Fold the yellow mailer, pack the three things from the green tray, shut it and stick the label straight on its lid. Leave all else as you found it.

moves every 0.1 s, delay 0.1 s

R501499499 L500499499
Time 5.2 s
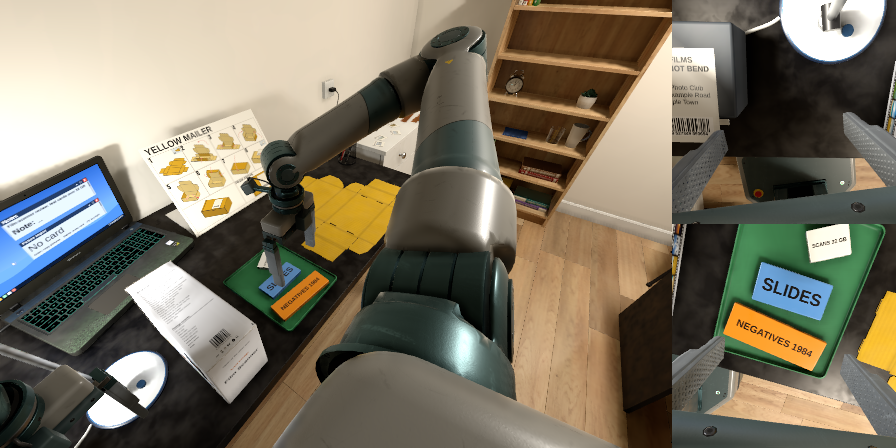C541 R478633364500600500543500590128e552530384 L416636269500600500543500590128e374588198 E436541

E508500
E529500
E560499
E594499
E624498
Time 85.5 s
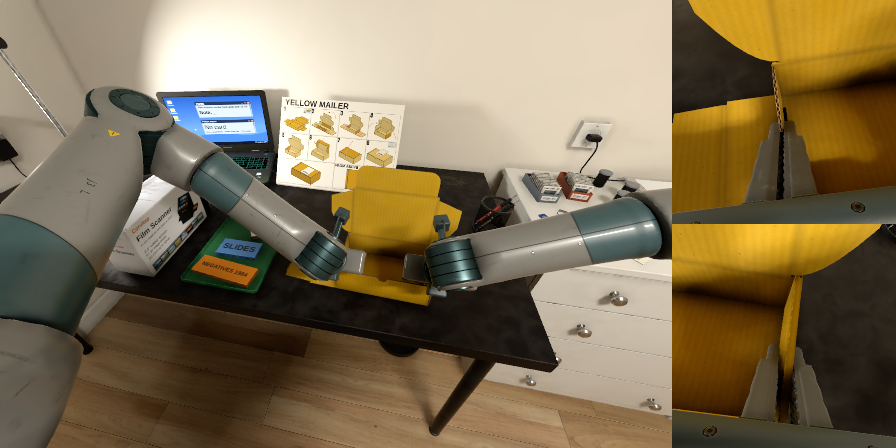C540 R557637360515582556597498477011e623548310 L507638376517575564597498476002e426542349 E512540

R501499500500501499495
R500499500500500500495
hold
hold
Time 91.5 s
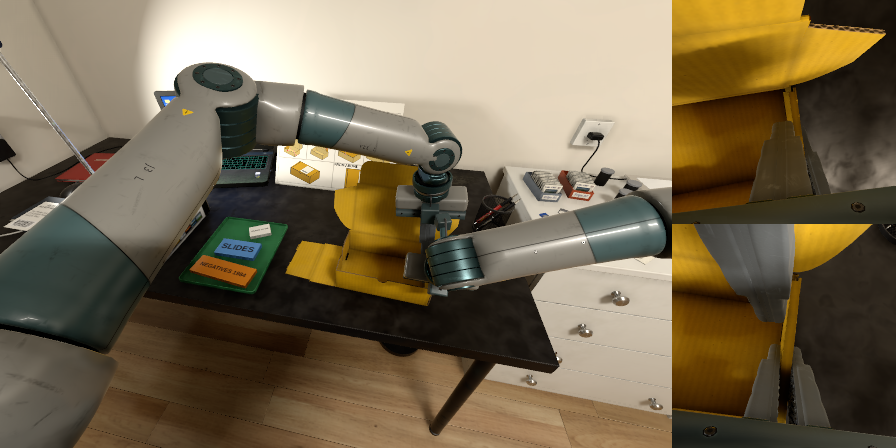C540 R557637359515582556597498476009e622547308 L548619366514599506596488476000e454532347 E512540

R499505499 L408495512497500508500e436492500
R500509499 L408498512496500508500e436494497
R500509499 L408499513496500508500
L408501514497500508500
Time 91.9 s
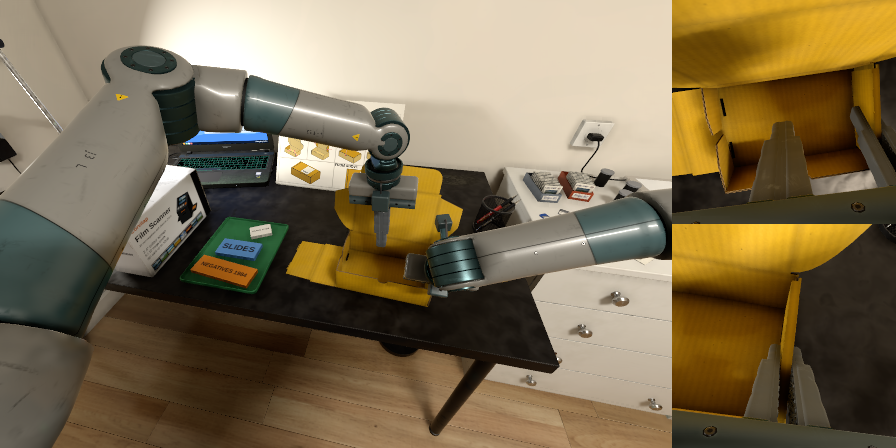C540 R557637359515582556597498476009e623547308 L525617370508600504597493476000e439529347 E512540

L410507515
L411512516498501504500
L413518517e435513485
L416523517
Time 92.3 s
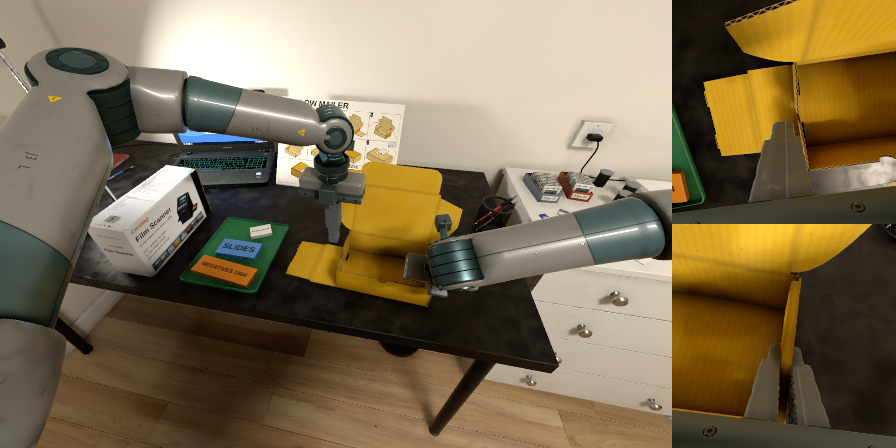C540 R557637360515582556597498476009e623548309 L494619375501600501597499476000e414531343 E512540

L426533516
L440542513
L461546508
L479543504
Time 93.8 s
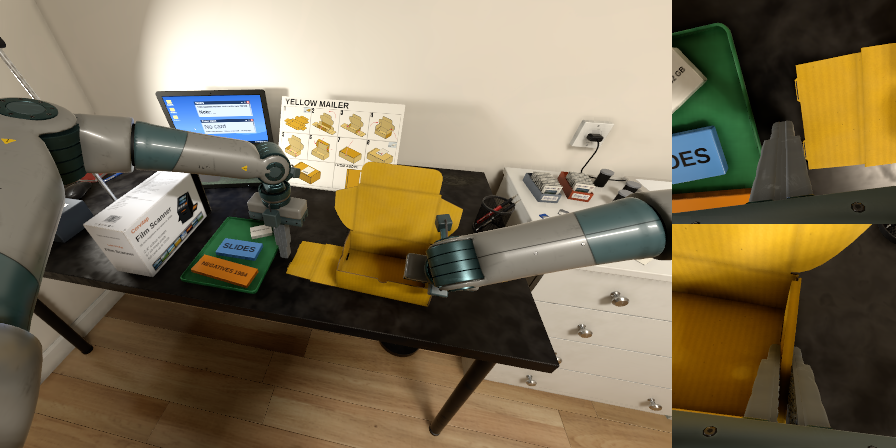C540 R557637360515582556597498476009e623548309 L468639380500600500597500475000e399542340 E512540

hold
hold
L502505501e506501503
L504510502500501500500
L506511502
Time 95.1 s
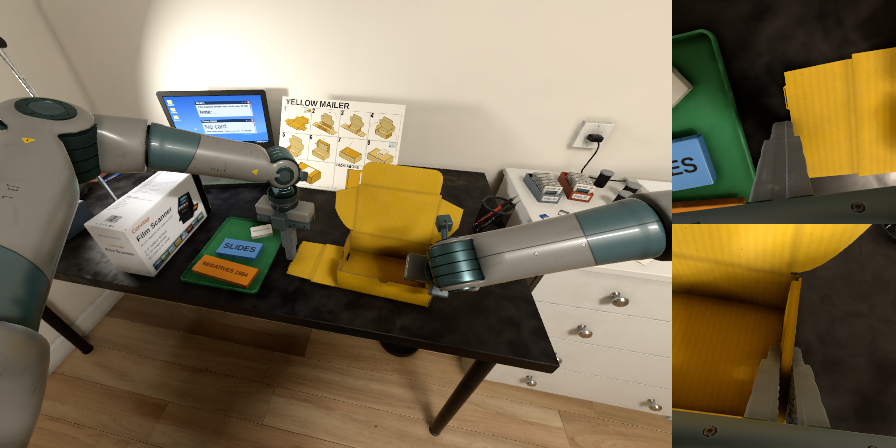C540 R558637360516582556597498476009e624548309 L472641381499600500597501475000e404543342 E512540

L509486497
L511483497
L513481496
L515480496
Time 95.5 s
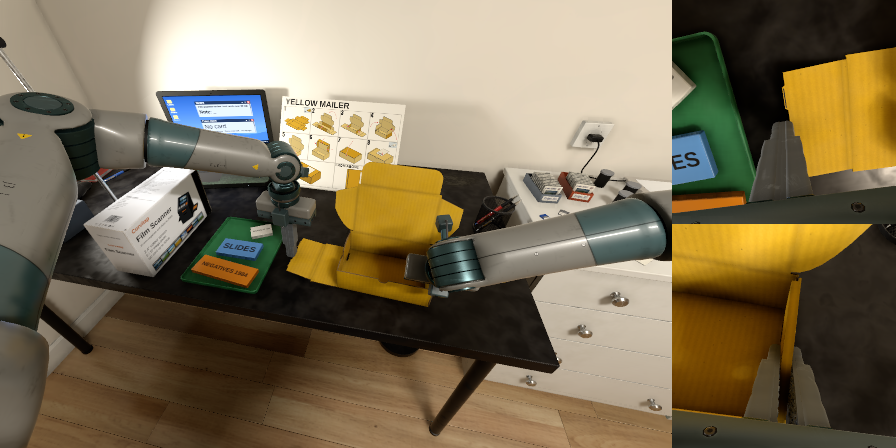C540 R558637360516581556597498476009e624548309 L473637381499600500597502475000e404541341 E512540

L517480495
L522481493
L526482492
L531485491e518491505
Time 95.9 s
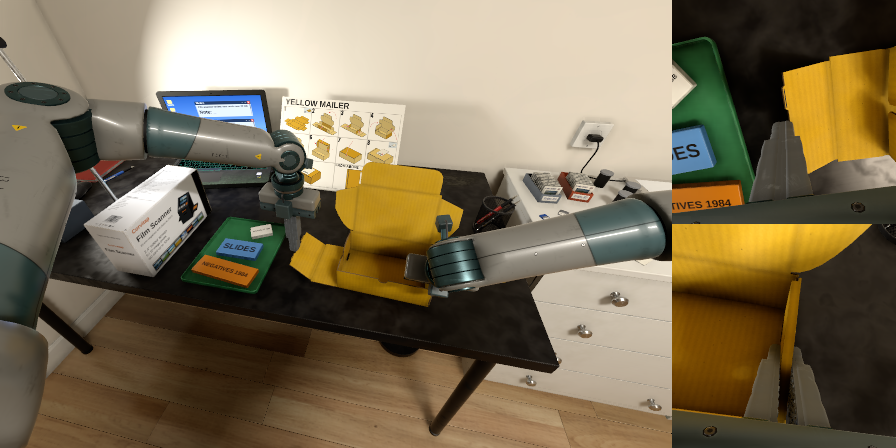C540 R558637360516581556597498476009e624548309 L477630380499600501597502475000e406537342 E512540

L534490490e521493506
L537497489e526496508
L536500489
L535506489
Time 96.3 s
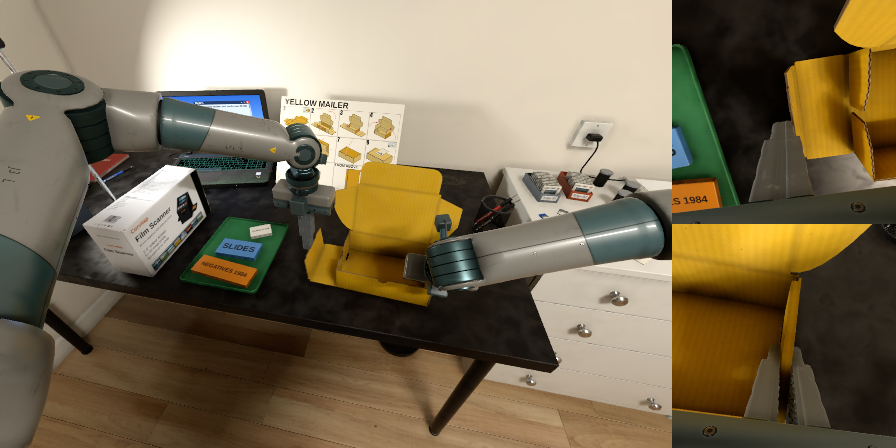C540 R557637360516581556597498476009e623548309 L485628377500600500597500475000e411535343 E512540

L532513490
L527519492
L520522494
L512522496
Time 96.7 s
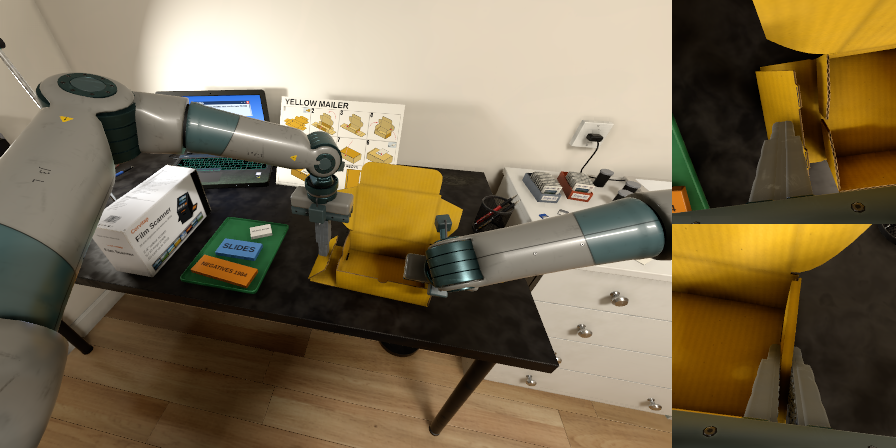C540 R557637360516581556597498476009e623548309 L495632375500600500597500475000e420538346 E512540

L504518498
L493508501
L481498505
L468492509e475496493
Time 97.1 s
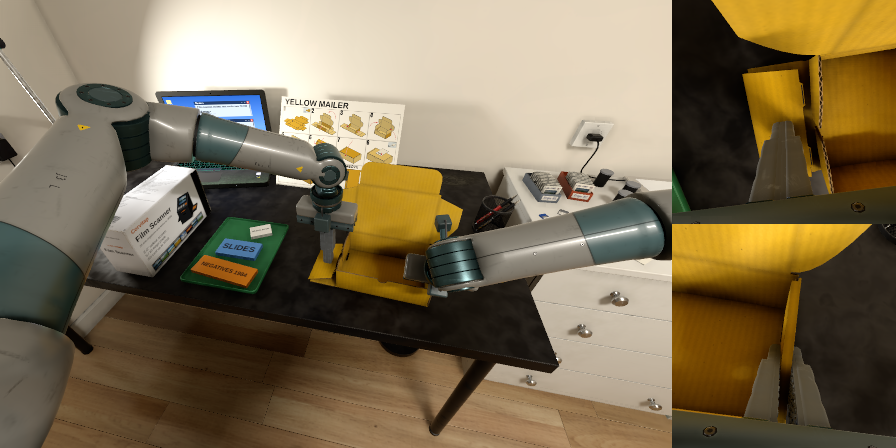C540 R557637360516581556597498476009e623548309 L495636374500600500597500475000e420540347 E512540

L458490511e468494490
Re496504503 L453494512
L454500512
L465509509
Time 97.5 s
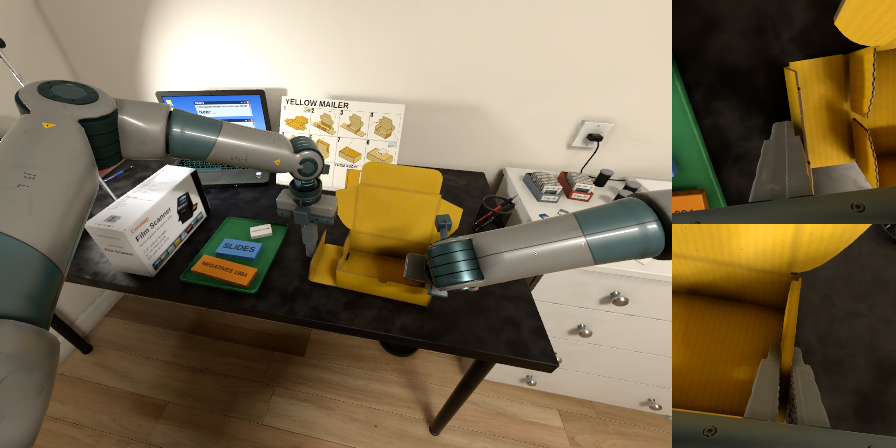C540 R557637360516581556597498476009e623548309 L484634377500600500597500475000e412538344 E512540

L480517506
L499520500
L514519496
L523513493
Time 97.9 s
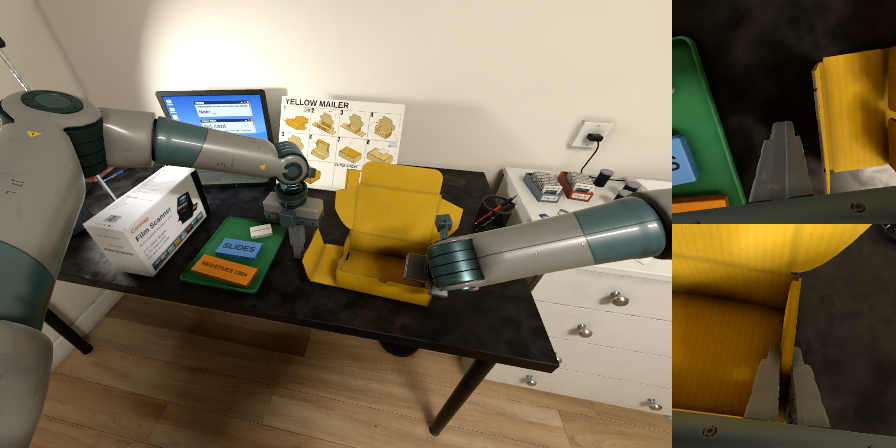C540 R557637360516581556597498476009e623547309 L478638379501600500597500475000e406541342 E512540

L526508492
L524504493
L521502494
L516501495
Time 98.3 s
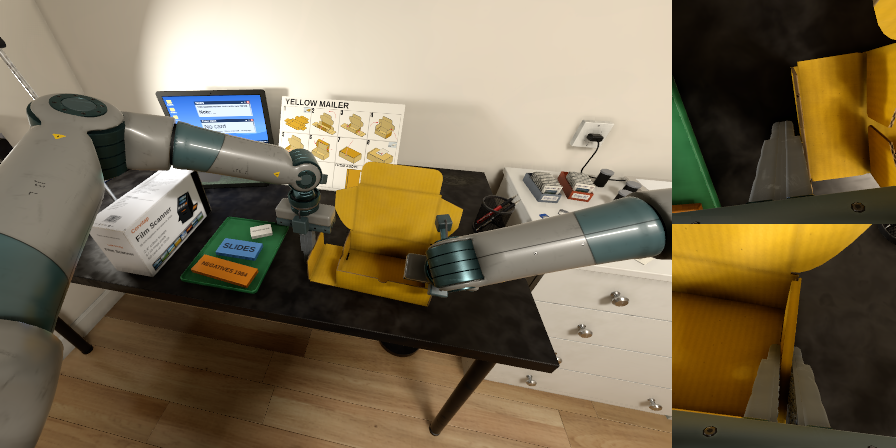C540 R557637360516581556597498476009e623547309 L485641377500600500597500475000e413543345 E512540

L513500496
L511498497
L510494497
R499509499 L510490497e503494500
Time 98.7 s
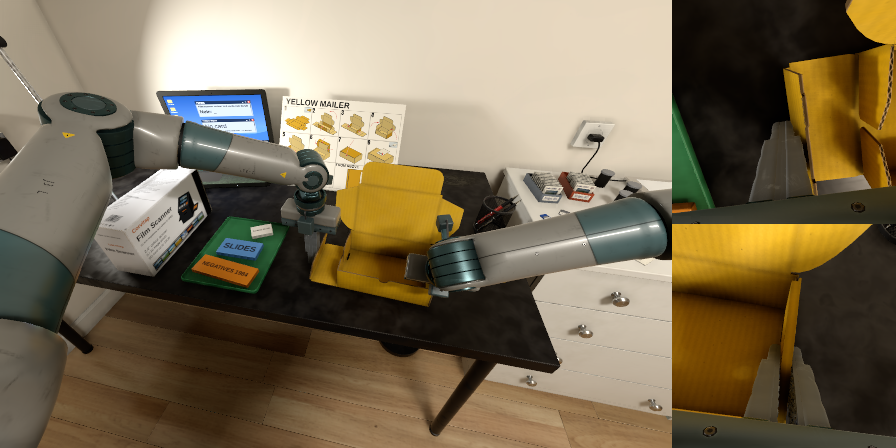C540 R558637360516581556597498475009e624547309 L487641377498600501597502475000e415542346 E512540

L511485496
L513482496
L515480495
L519478494
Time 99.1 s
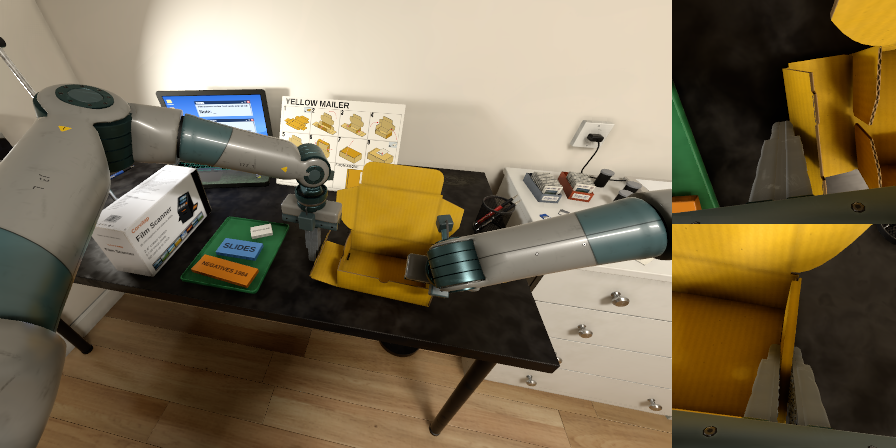C540 R558637360516581556597498475009e624547309 L487637377498600501597502475000e416540345 E512540

L523478493
L528481491
L533485490
L538491489
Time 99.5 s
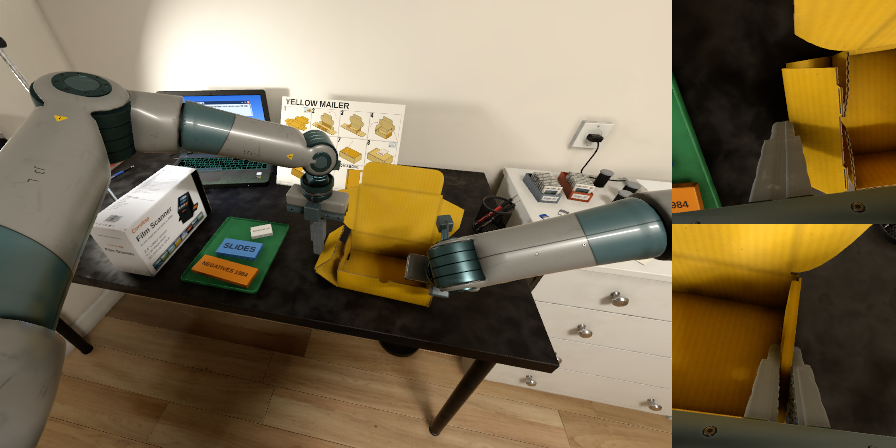C540 R558637360516581556597498475009e624548309 L493628376498600501597502475000e419535346 E512540

L539498488499500496500
L523501493498500492500
L503495499496500486500e473507495
L483492504493500474500e433517484
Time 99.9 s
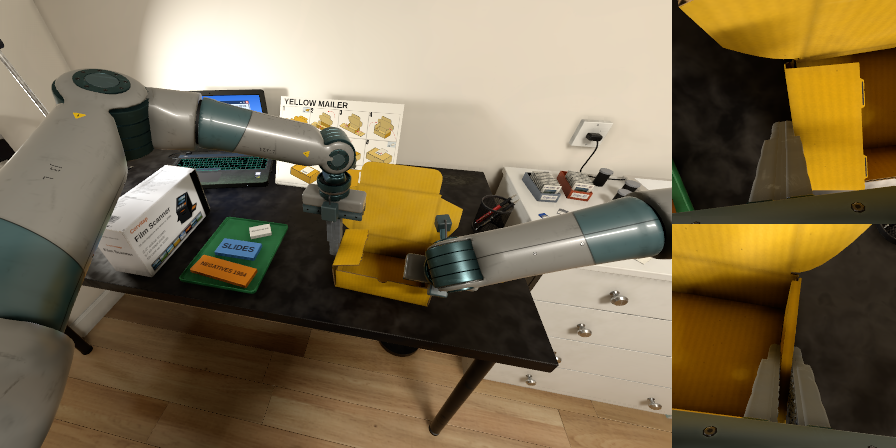C540 R557637360516581556597498475009e622547309 L501628373502600500597498475000e423536347 E512540

L472488507490500462540e407533473
L470490508489500459540
L475494507490500462540
L483498506491500466524
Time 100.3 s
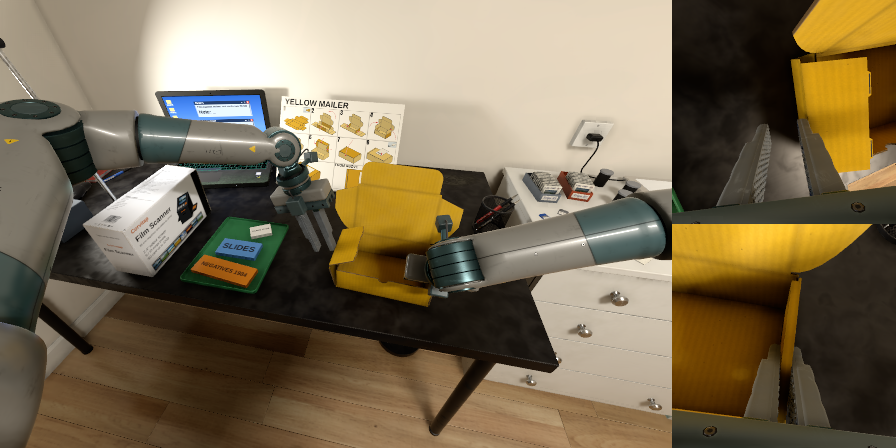C540 R558637360516581556597498475009e623547309 L494625374537592490589462476040e401543341 E512540

L487501504492499470500
L490501504494499478500
L494501502497499486500
L498500501
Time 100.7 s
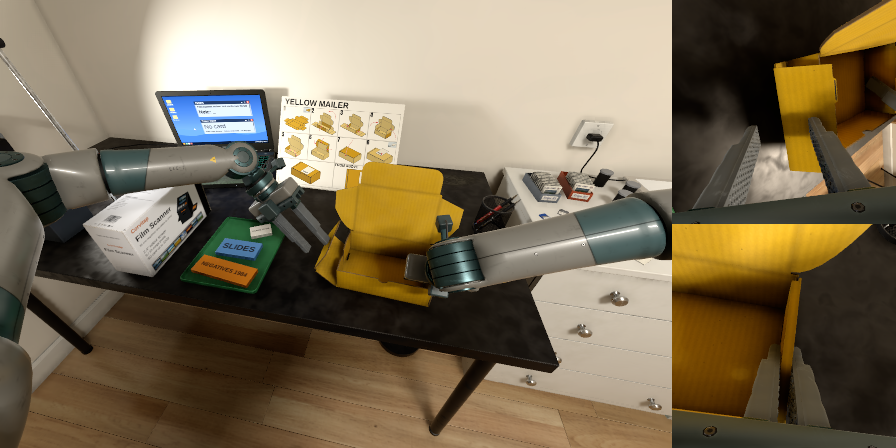C540 R558637360516581556597498475009e623547309 L490625376564575483573434481054e384559332 E512540

hold
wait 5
L499499499
hold
hold
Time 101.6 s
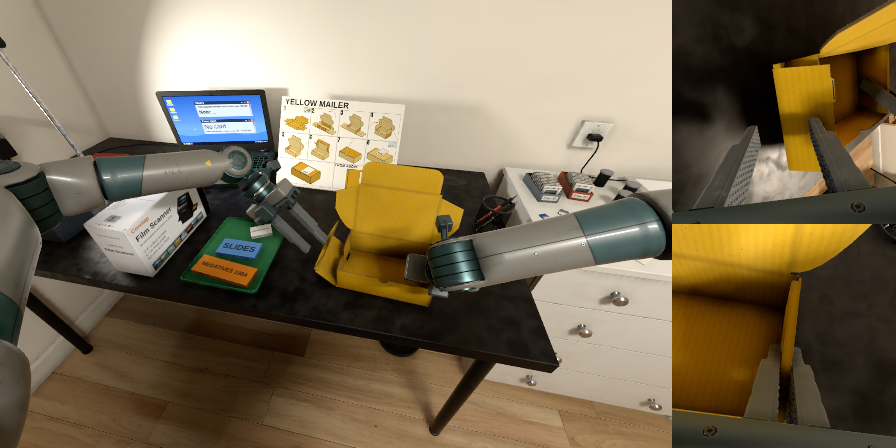C540 R557637360516581556597498475009e623547309 L489626376565574483572433481054e383560331 E512540

hold
L511503497
L521505494e512499508
L531505491
L535502490
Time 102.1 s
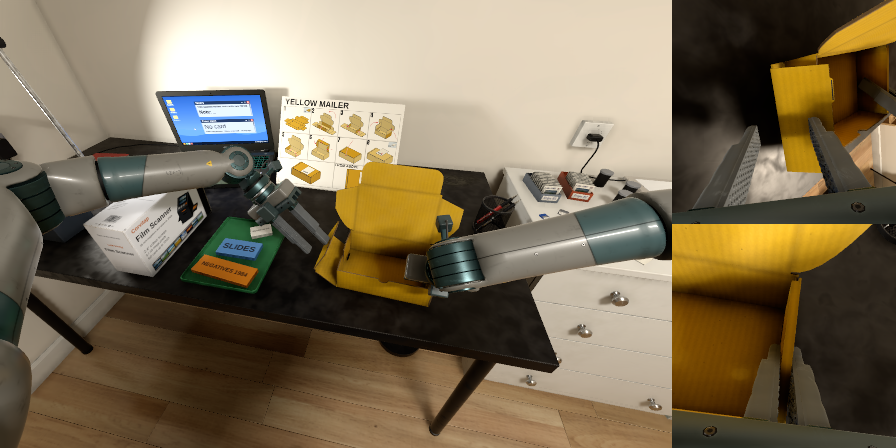C540 R558637360516581556597498475009e623548309 L493626375565574483572433482054e386560333 E512540

L535499490502499502500
L533498491504498504500
L529499492509495509500
L525501493514493513500
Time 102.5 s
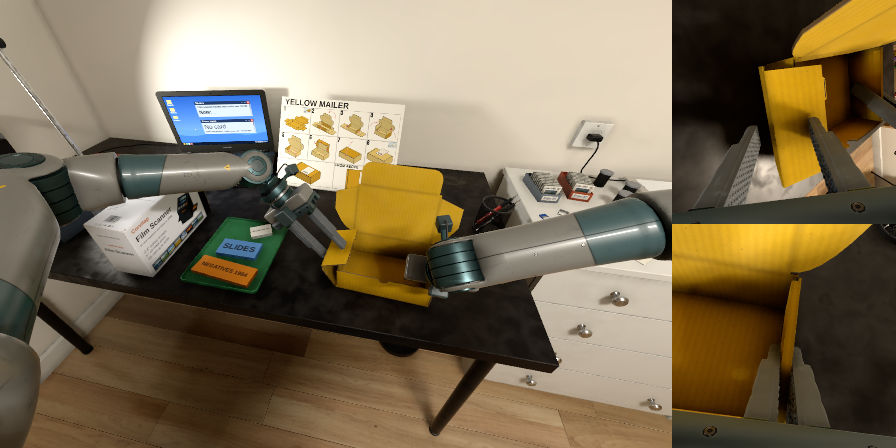C540 R557637360516581556597498475009e623548309 L502627373564575485573434481054e390559336 E512540

L519502496520490518500
L513503498525489520495e537438512
L508504499529490522500e549436513
L504504500531491523491
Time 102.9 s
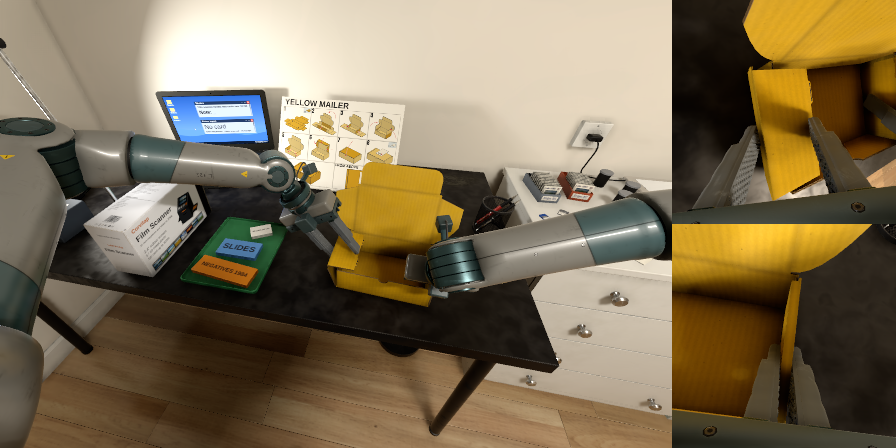C540 R557637360516581556597498475009e623548309 L509628371548587508586454477049e401541340 E512540

L501507502532493523500
L500509503532494523495
L501512504529496520500
L500515503524497517500
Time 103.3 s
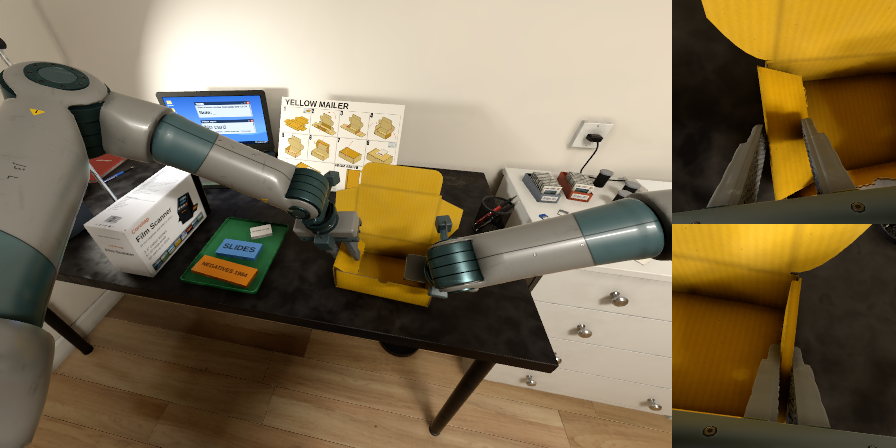C540 R557637360516581556597498475009e623548309 L509630372524588540595485474040e419532346 E512540

L500517503517498511500
L499516502510499506497
L498513501
L496509501
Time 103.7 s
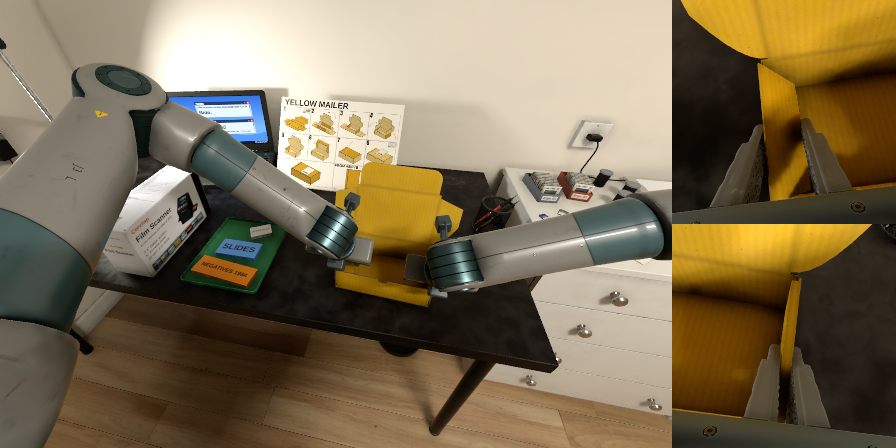C540 R557637360516581556597498475009e623548309 L509635372513582556597502475037e429536348 E512540

L494506501
L492503502500500501491e497498499
L491502502
L491500503500500501490
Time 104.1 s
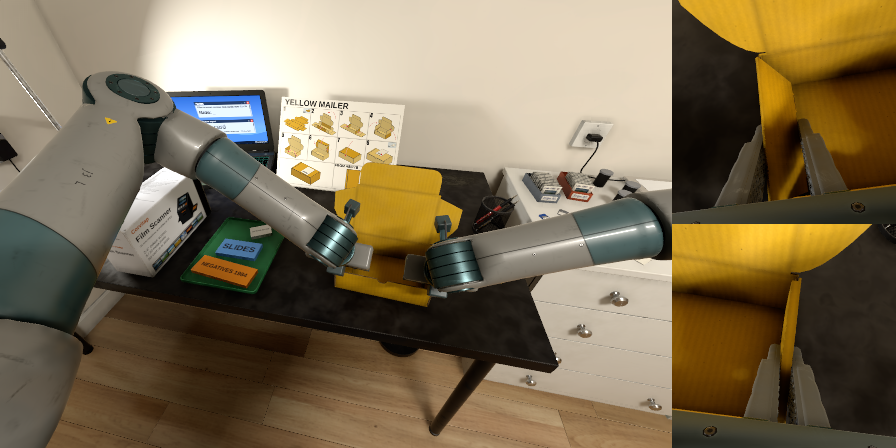C540 R557637360515581556597498476009e622548309 L508637372513581556597502474030e429537348 E512540

L492499503500500501490
hold
hold
L496498501500499501490
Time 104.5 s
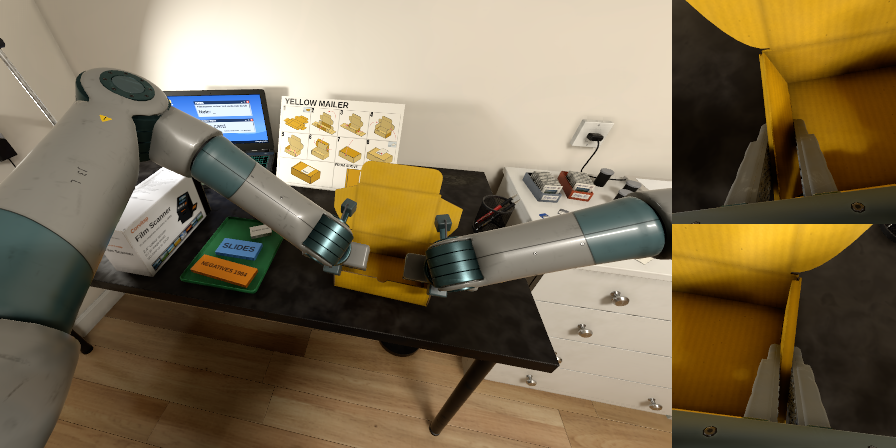C540 R556637360515581556597499476009e623547309 L507637373514582556596502474022e427536348 E512540

L496498501500499501490
L498498501500499501492
L498498501500500501492
L499498500500500501493
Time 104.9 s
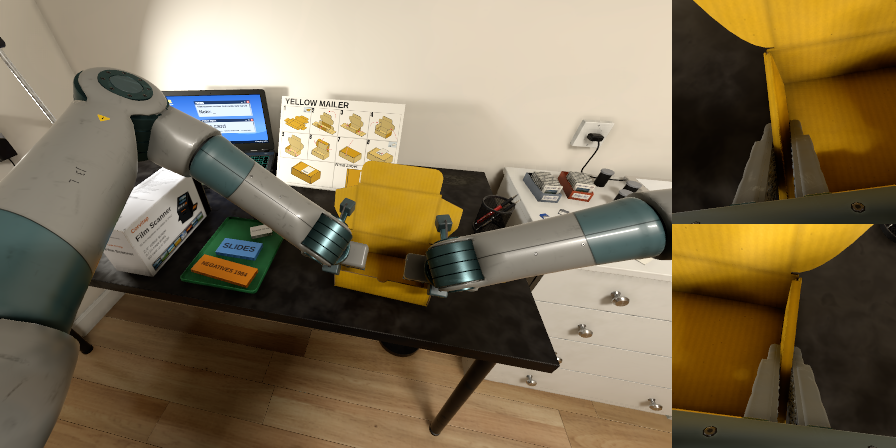C540 R557637360515581556597499476009e623548309 L506637373513582556597502475012e427536348 E512540

L500498500500500501494
L501499499500500501495
hold
L501499499
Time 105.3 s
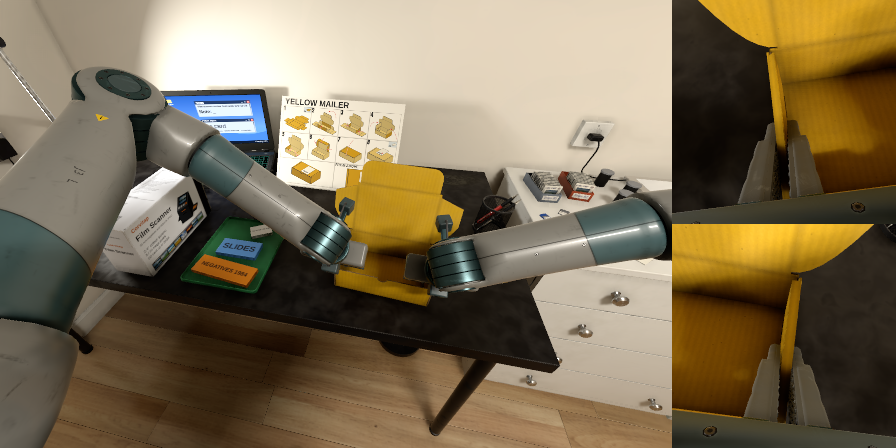C540 R557637360515581556597499476009e623548309 L506636373513582556597502475008e427536348 E512540

hold
hold
hold
hold
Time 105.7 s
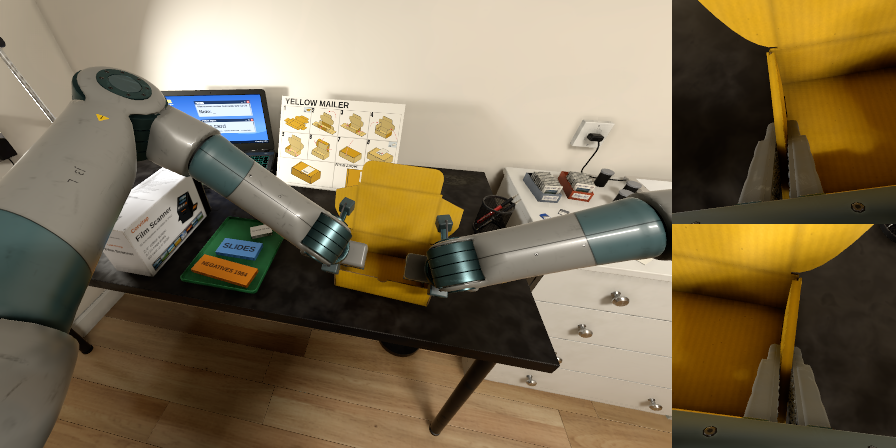C540 R557637360515581556597499476009e623548309 L506636373513582556597502475008e427536348 E512540

R502505499
R502502499499500498515
R502501499
hold
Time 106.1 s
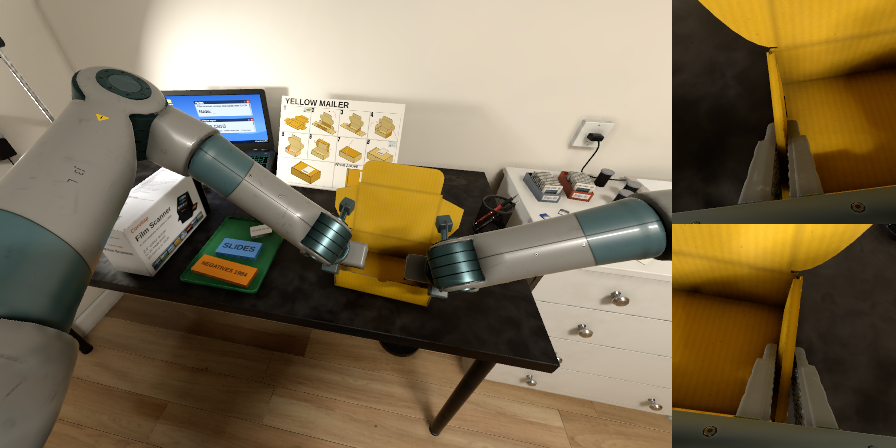C540 R557638359515582556597498476024e623548308 L506636373513582556597502475008e427535347 E512540

hold
R499494496
R496480486
R492463476499500500500e499473497
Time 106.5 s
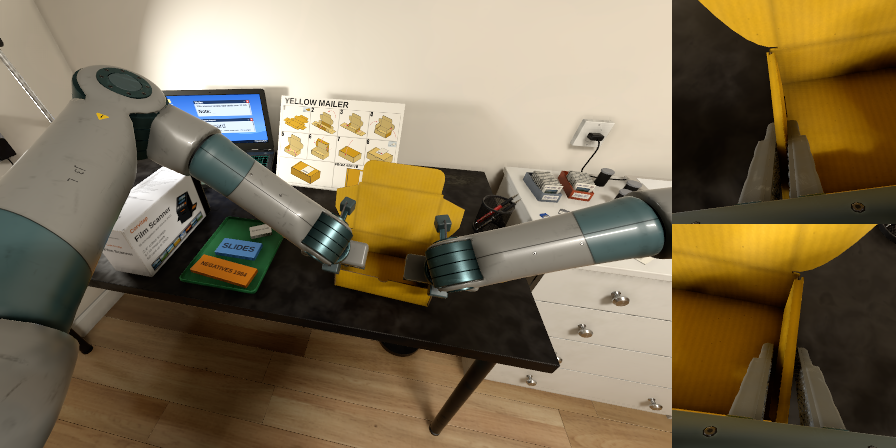C540 R557637359516582556597497476024e622547309 L506636373512582556597503475008e427535347 E512540

R484446470498500501500e495460497
R476439475496500503500e491453497
R466449501491499506500e484462502
R456465530486499509476e475477510
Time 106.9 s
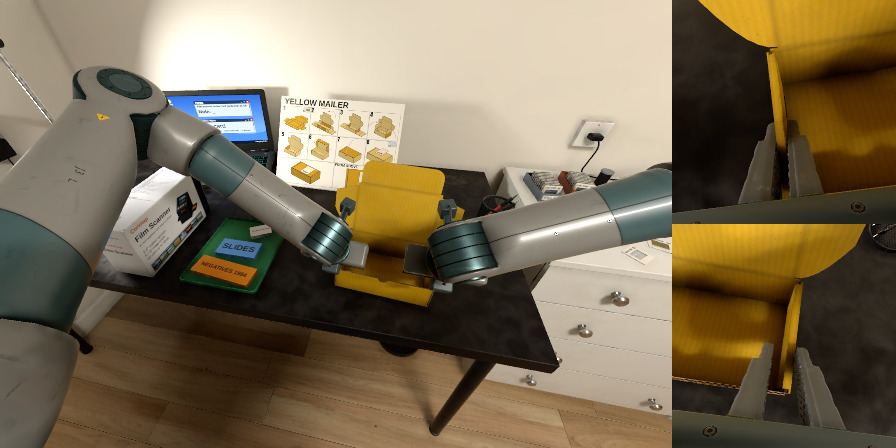C540 R552622351515583554597498476024e621538308 L506636373513582556597502474008e427535347 E512540

R447479553481499511500
R439488561480499513500
R430494556479499514500
R422501546480499515500
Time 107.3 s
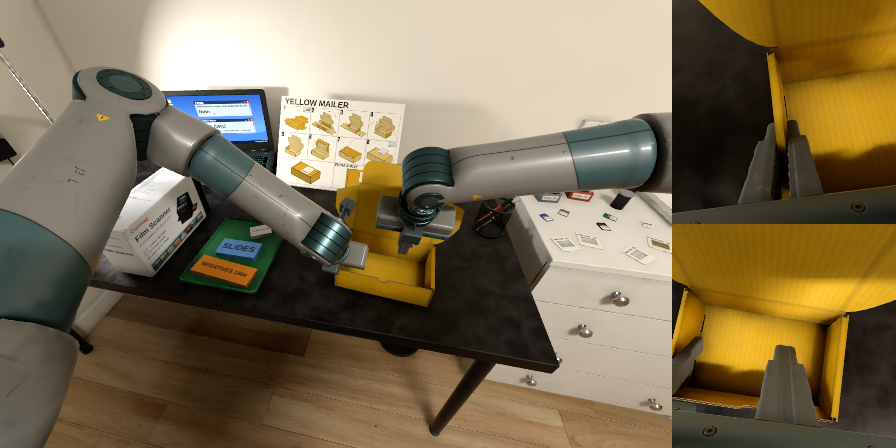C540 R537615366505593537597504476000e612532312 L506637373513582556597502474008e427536347 E512540

R421508535482499514500
R428514526484499512500
R448520516489499509500
R470525508
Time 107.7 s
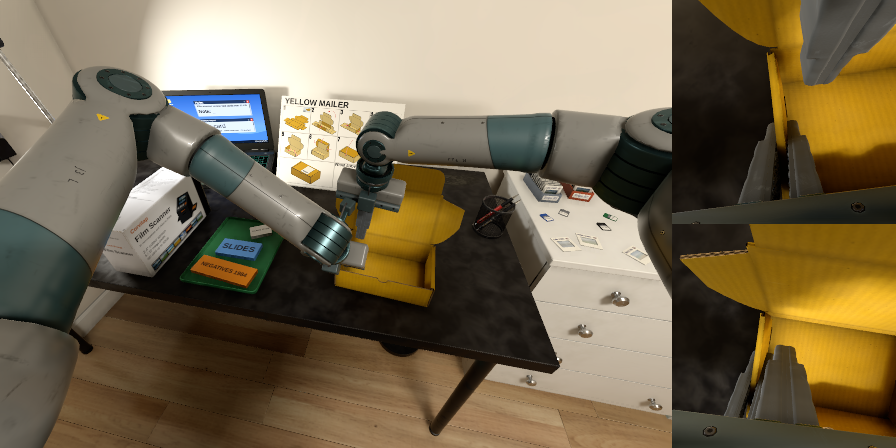C540 R514618377492598517596512475000e594539321 L506637372513582556597502474008e427535347 E512540

R488526503
R497524500
R500522499
R501524499 L501496500502500501500
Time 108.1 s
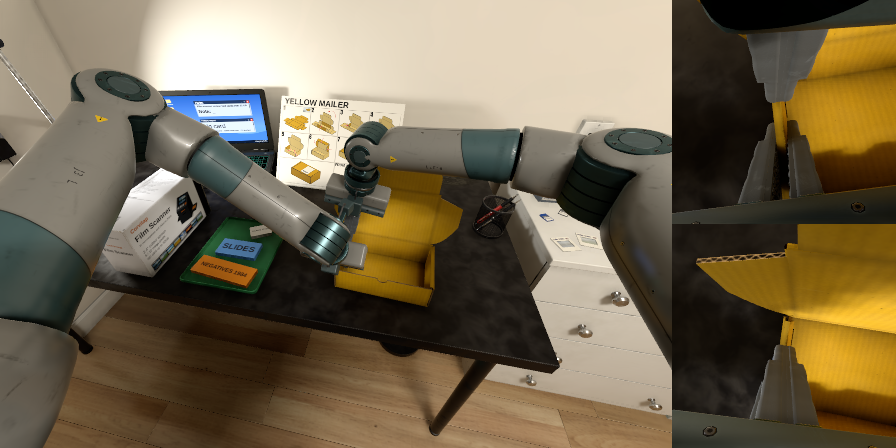C540 R508623378489598513596514475000e587546324 L506637372514582555597501475008e426536347 E512540

R502525499
L501495500501500501510
L501495500501500501508
R501522500
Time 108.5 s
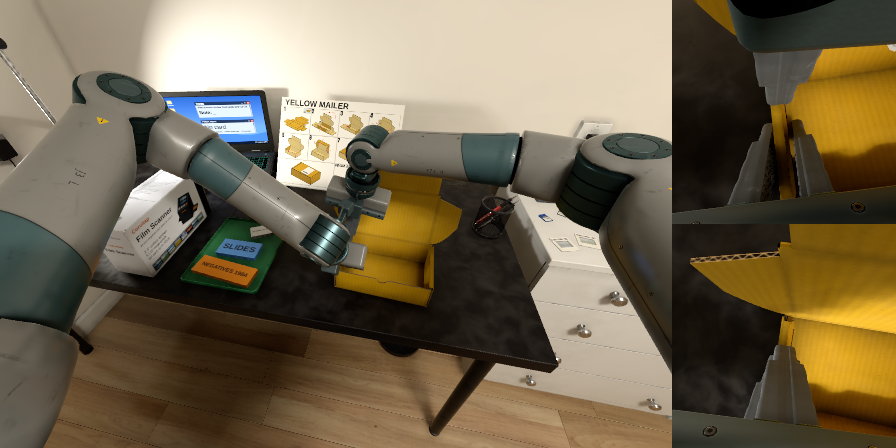C540 R508625379487598514596516476000e588547325 L506637373514581556597501474016e427536348 E512540

L500500501500500501500
L500501501
hold
hold
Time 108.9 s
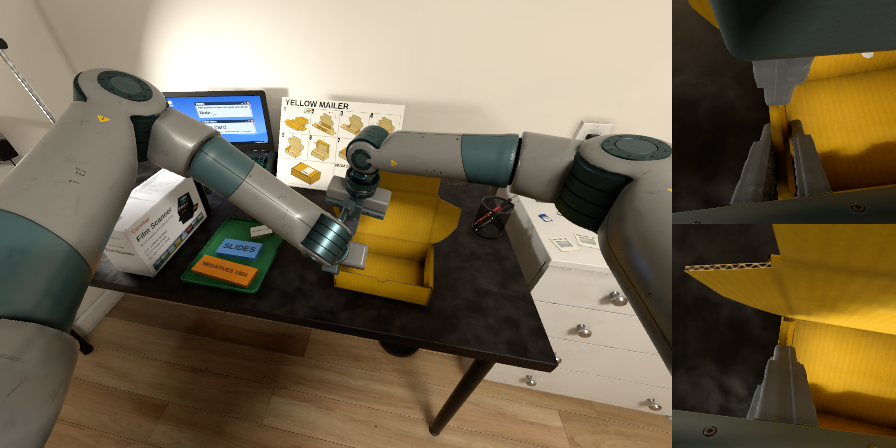C540 R508625379487598514596516476000e588548325 L506636374513581556597502474016e427536348 E512540

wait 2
R502502500 L500500500500500500507
R505483499500502498500 L499497499
R519467496499511498500 L497482489
R536453492497522498500e522464489 L493463476500499500500
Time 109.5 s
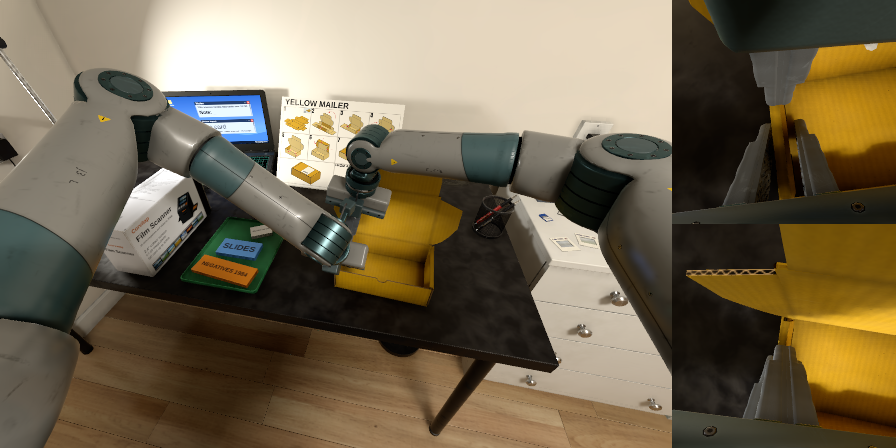C540 R509624379488598513596515475000e587547324 L506637373513582556597502474024e427536348 E512540

R554448485495533498500 L487444464499497499500
R566453482493539498540 L479437462497492499500
R572460482491543498540 L462442474492480496500e465457478
R575463482490545499540 L445451488487468493540e450465474
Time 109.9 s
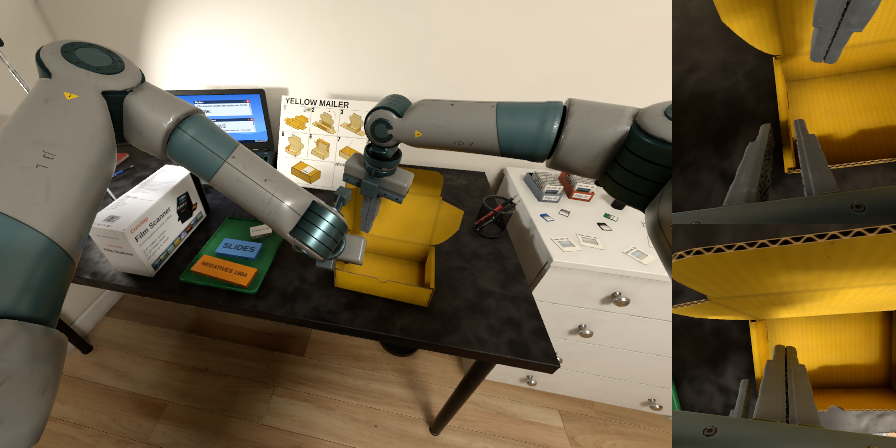C540 R524609375494599511582511444030e600534318 L502621363512582556598501478024e421523342 E512540

R574464482490546499520 L431466499483459491540e438481473
R574463481490546498500 L423481504482455490527e432496473
R573463480490545498500 L420497505481453489500e432509473
R572463483491545498500 L419510506481452489500e433519473
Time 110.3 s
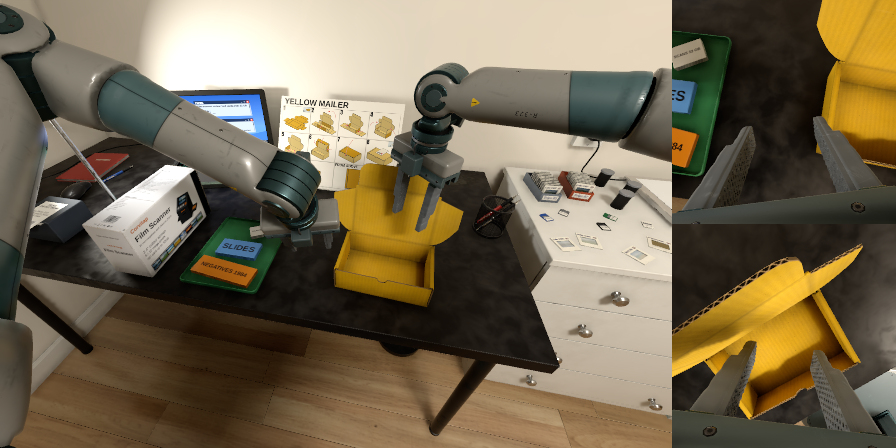C540 R544599371498600503552504415060e610528312 L485611362501589546599492513065e406518336 E512540

R564469493491546498500 L418518506481452489500e436526472
R552477507491545499500 L418521506481452490500e437530470
R534488523491541499500 L418523506481452490500e441531468
R517497533493534499500 L420523506482453490500e448531468
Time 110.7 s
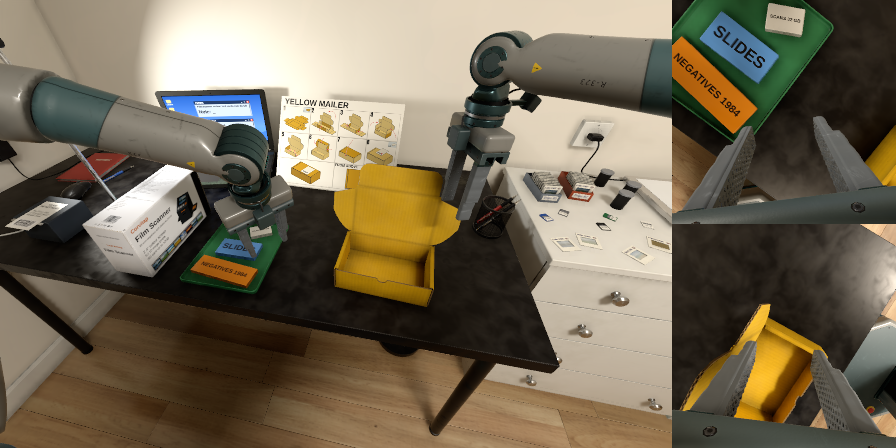C540 R566589369498600493500493400060e618523306 L457616364494597522574489567065e381527324 E512540

R507502528495523499500 L428521505484458491500e456528470
L440517504486464492500e466523475
R501501506 L460510502491476495500
L479504500
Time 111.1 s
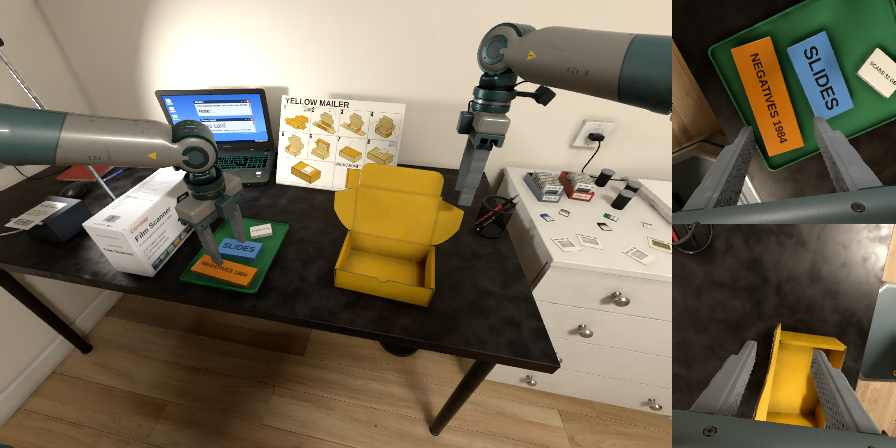C540 R569589377497599488476487404060e612524309 L437622365498600505541497591065e371533316 E512540

hold
hold
hold
L500499499500500500500
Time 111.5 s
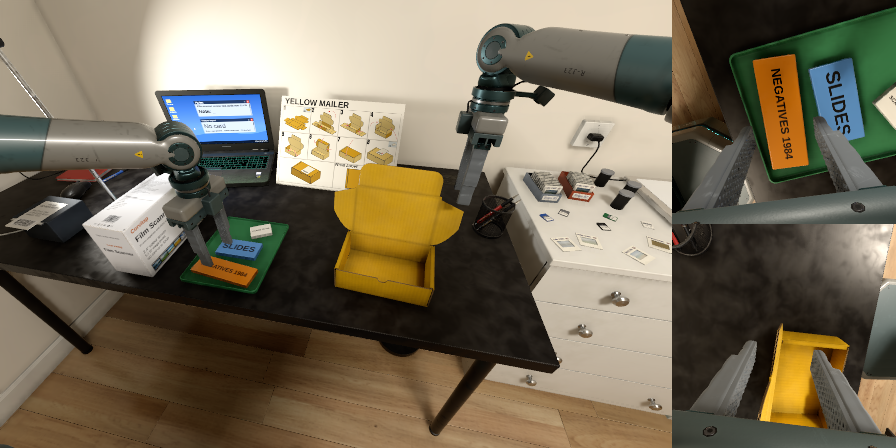C540 R569589377497599488475488404060e612524310 L432623366500600500530500595065e367535314 E512540

hold
L501499499
hold
R501499498
R501499497 L502498499
hold
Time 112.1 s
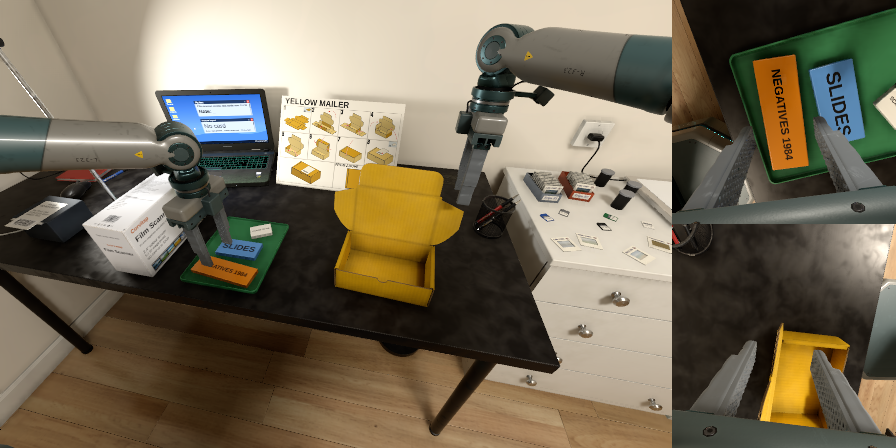C540 R569589377497599488475488404060e612524310 L432623366500600500530500595065e367535314 E512540

hold
R501499498
hold
hold
L501511499
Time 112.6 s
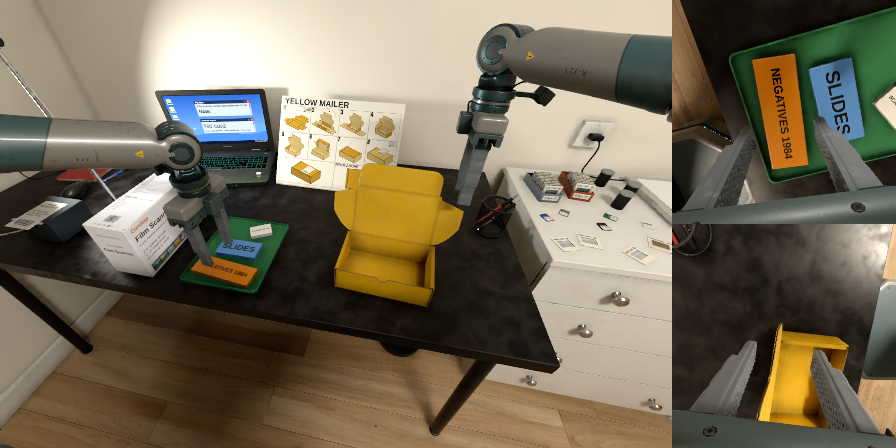C540 R569589377497599488475488404060e612524310 L432623366500600500530500595065e368535314 E512540

L501523500
L501532500
R501499499 L501533501
L501529500e502520507
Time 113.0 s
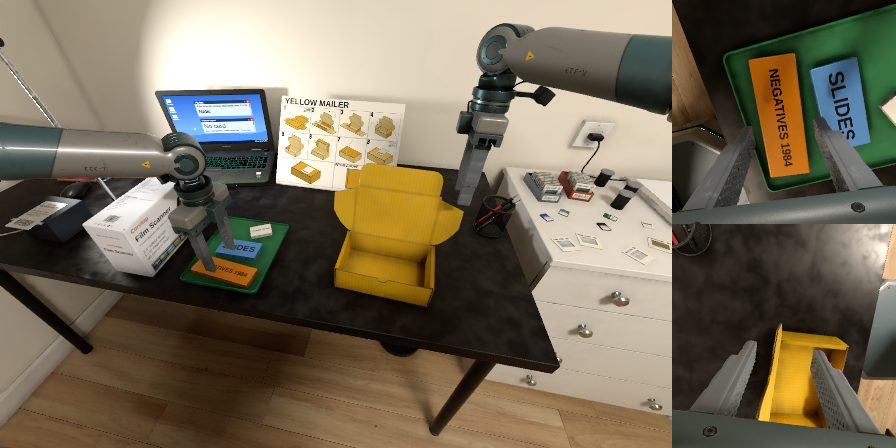C540 R569589377497599488475488404060e612524310 L432629366500600500530500595065e368537315 E512540

L501524500e502519506
L501516499
hold
hold
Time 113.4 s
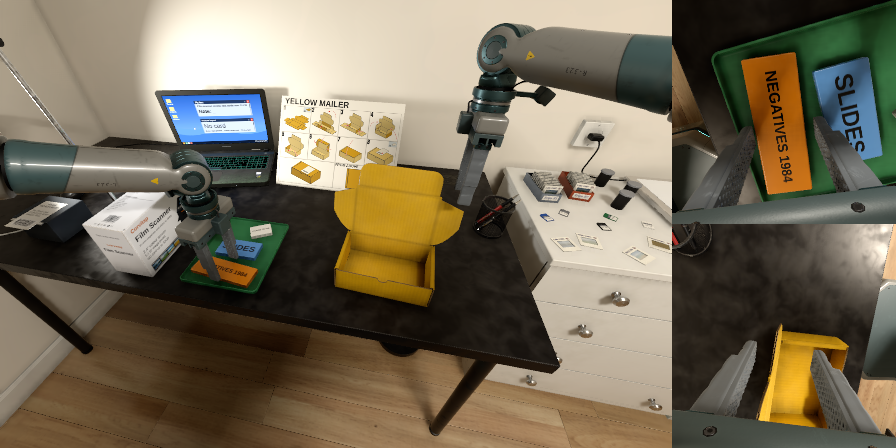C540 R569589377497599488475488404060e612524310 L432637366500600500530500595065e369542317 E512540

L501499500
L501499500
hold
L501502500
L501505499
hold
